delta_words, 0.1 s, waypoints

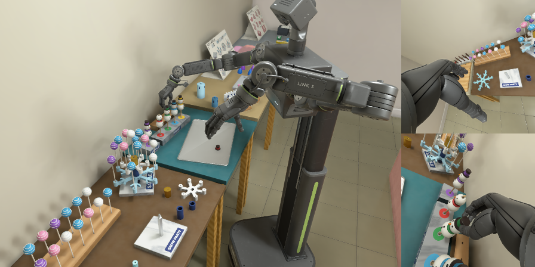R -186 890 1609, 0 100 0, -77 0 -64, 13, tips 13 27 104, 20 53 105, 5 52 104, -8 34 48, -18 34 43. L 73 526 804, 0 100 0, 98 0 18, 81, tips 13 10 103, 18 -89 104, 3 -90 105, -11 -90 102, -24 -88 86. Base. Camera 1058, 0 56 83, 100 0 0

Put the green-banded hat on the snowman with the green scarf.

R right 1 tipaway 0 open 3t500498500i500502500m500502500r500500500l500500500 L right 0 tipaway 0 B500500500
